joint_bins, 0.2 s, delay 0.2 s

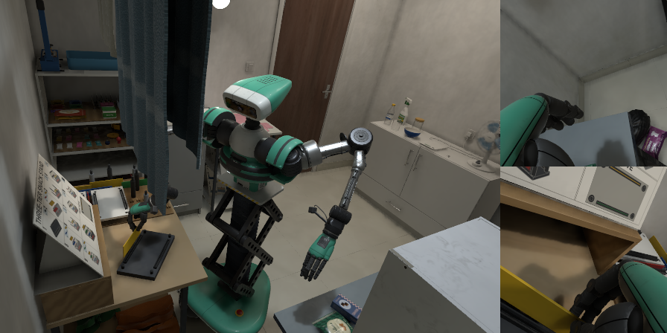R joints 89 34 -111 104 45 -94 134, 496 -165 99, 12 -3 -99, 57 -81 10, 0, tips 15 41 124, 24 54 125, 6 54 125, -10 42 56, -22 42 51. L joints 64 147 -100 135 109 -22 -29, 172 482 151, -5 0 -100, -100 -1 5, 96, tips 15 12 123, 21 -106 124, 4 -106 125, -13 -107 122, -28 -104 102. Torso joints 314. Base. Camera 1067 786 1014, -71 -52 -47, -64 76 13

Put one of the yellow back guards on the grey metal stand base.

127 129 129 128 128 130 128 0 128 128 128 128 128 128 128 128 128 128 128 128 128 128 128 128 128 128 128 128 128 128 255 128 128 128 128 128 128 128 128 128 128 128 128 128 128 128 128 128 128 128
